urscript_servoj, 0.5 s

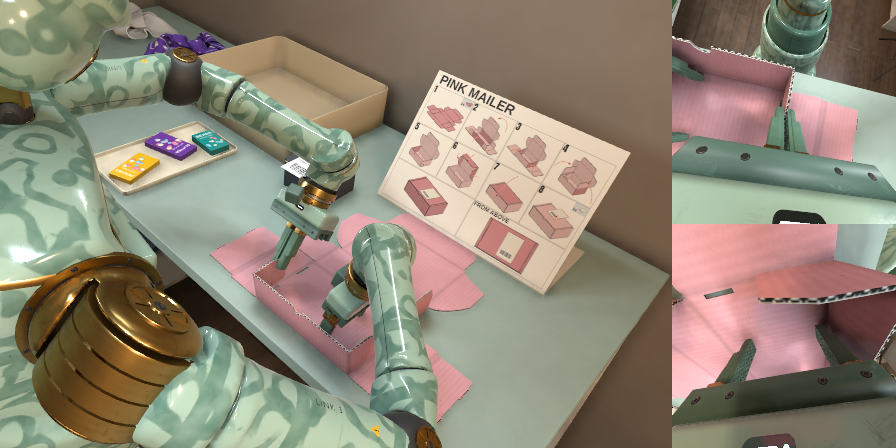R joints 58 31 -59 101 101 -109 -6, 468 -102 17, -4 26 -96, -99 -14 0, 84. L joints 94 12 -105 71 154 -106 96, 441 42 59, -54 -7 -84, -13 99 0, 3. Torso joints 276. Base. Camera 9 -545 733, 54 57 -62, 78 -62 10
servoj([1.0074, 0.5423, -1.0259, 1.7645, 1.7658, -1.9047, -0.0989]) # right
rq_move(61) # right
servoj([1.6468, 0.2152, -1.8245, 1.2457, 2.6828, -1.8560, 1.6773]) # left
rq_move(249) # left
set_torso([0.276])
set_base([0.000, 0.000, 0.0000])

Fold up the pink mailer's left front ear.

servoj([0.9895, 0.5372, -1.0266, 1.7517, 1.7430, -1.8915, -0.1174]) # right
rq_move(60) # right
servoj([1.6198, 0.1962, -1.8269, 1.1869, 2.6558, -1.8577, 1.6444]) # left
rq_move(174) # left
set_base([0.000, 0.000, 0.0001])
